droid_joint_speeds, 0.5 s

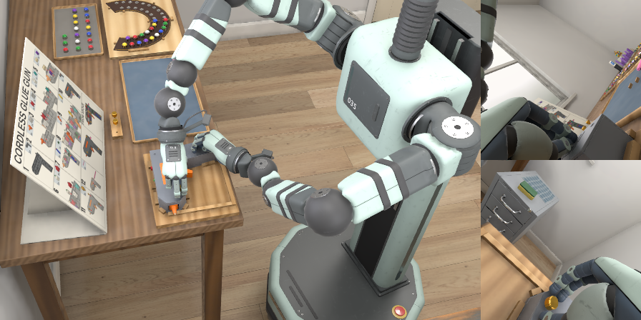R joints 122 19 26 90 -3 -26 -73, 544 -87 67, 0 -1 -100, 33 94 -1, 21, tips 13 22 105, 20 56 106, 5 57 105, -8 34 55. L joints 84 8 52 99 -38 28 -101, 445 -196 60, 35 -65 -68, -31 60 -73, 0, tips 12 -41 102, 19 -43 106, 3 -43 106, -11 -39 102. Torso joints 666. Base. Camera 834 740 1096, -32 -60 -73, -90 43 4

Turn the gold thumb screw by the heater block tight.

[-0.59, -0.48, -0.07, -1.42, -0.63, -1.86, -1.08, 0.73, 0.000, 0.000, 0.000, 0.000, 0.000, 0.000, 0.000, 0.000, 0.000, 0.000, 0.000, 0.000, 0.00, 0.00, 0.00, 0.00, 0.00, 0.00, 0.00, 1.00, 0.000, 0.000, 0.000, 0.000, 0.000, 0.000, 0.000, 0.000, 0.000, 0.000, 0.000, 0.000, 0.000, 0.000, 0.000, 0.000]
